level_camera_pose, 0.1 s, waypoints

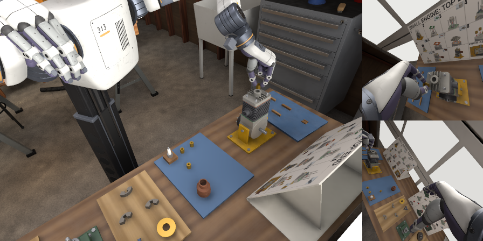R -240 173 363, 0 100 0, 91 0 -41, 96, tips 15 -12 123, 21 106 124, 4 106 125, -13 107 122, -28 104 102. L 211 446 653, 0 100 0, -94 0 33, 1, tips 15 -35 124, 16 -58 126, 7 -43 68, -9 -40 60, -20 -39 54. Base. Camera 668, -7 67 74, 99 10 0
R440543341500600500591500459096t500500500i500500500m500500500r500500500l500500500 L553611413500600500406500533001t500500500i500500500m500500500r500500500l500500500 B500500500

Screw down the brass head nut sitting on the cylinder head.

R440544341 L553612413500600500452500588000t501486495i502515494m500500496r500499498l500499497
